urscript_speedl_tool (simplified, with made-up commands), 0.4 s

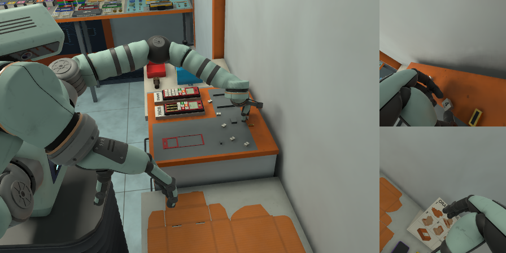R -91 359 317, 0 100 0, 100 0 3, 81, tips 13 -10 103, 18 89 104, 3 90 105. L 182 741 1029, 4 100 -2, -34 0 -94, 14, tips 14 -21 91, 14 -57 91, 6 -36 62. Base. Camera 1666, -2 60 80, 100 4 0

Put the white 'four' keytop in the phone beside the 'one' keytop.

right: speedl(in_tool([0.000, 0.000, 0.000, 0.00, 0.00, 0.00]), a=5)
right: rq_move(0)
right: set_thumb([0.000, 0.000, 0.000])
right: set_index([0.000, 0.000, 0.000])
right: set_middle([0.000, 0.000, 0.000])
left: speedl(in_tool([0.000, -0.003, 0.001, 0.00, 0.00, 0.00]), a=5)
left: rq_move(235)
left: set_thumb([0.002, -0.014, 0.001])
left: set_index([0.003, 0.012, 0.002])
left: set_middle([0.000, 0.000, 0.000])
set_base([0.000, 0.000, 0.000])
